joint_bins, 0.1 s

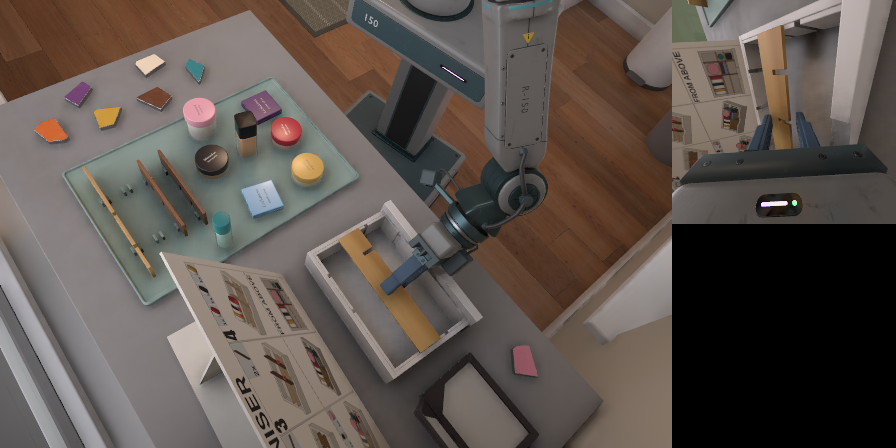R joints -22 51 25 104 -99 52 46, 594 287 56, 67 -20 -72, -68 22 -70, 33. Torso joints 530. Camera 904 291 721, -44 -18 -88, -60 78 14

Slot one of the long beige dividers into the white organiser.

129 128 127 128 127 127 128 77 128
